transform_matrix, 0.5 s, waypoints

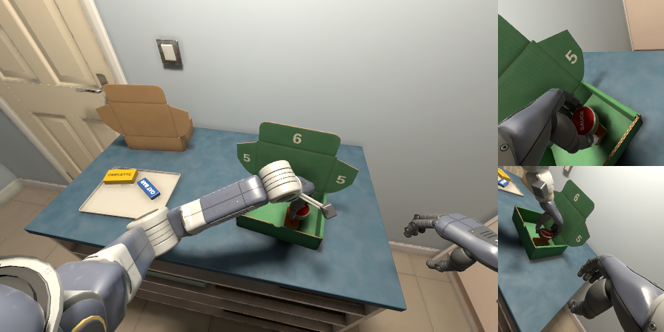R 380 -298 1027, 18 10 -98, 87 45 21, 49, tips 15 15 124, 21 79 125, 4 79 126, -12 79 122, -28 81 109. L 488 -50 937, 0 0 -100, -89 45 0, 45, tips 15 -14 124, 21 -76 125, 4 -73 125, -12 -69 122, -27 -72 109. Base. Head 12 45. Camera 113 15 1464, 69 15 -71, 21 -98 0
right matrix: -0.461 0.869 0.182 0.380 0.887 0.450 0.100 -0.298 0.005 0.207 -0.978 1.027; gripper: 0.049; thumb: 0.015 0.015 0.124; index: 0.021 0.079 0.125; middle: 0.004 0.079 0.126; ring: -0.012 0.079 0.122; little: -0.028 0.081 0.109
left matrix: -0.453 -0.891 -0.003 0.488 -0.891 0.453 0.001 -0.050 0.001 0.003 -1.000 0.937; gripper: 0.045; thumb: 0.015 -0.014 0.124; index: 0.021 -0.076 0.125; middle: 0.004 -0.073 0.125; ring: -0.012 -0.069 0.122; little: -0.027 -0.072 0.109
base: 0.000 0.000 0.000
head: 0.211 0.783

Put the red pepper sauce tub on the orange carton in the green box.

right matrix: -0.461 0.869 0.182 0.380 0.887 0.451 0.098 -0.298 0.003 0.207 -0.978 1.027; middle: 0.004 0.079 0.125; ring: -0.012 0.080 0.122
left matrix: -0.454 -0.891 -0.003 0.488 -0.891 0.454 0.002 -0.049 0.000 0.004 -1.000 0.898; gripper: 0.030; thumb: 0.015 -0.028 0.122; index: 0.019 -0.068 0.124; middle: 0.004 -0.069 0.124; little: -0.027 -0.071 0.109
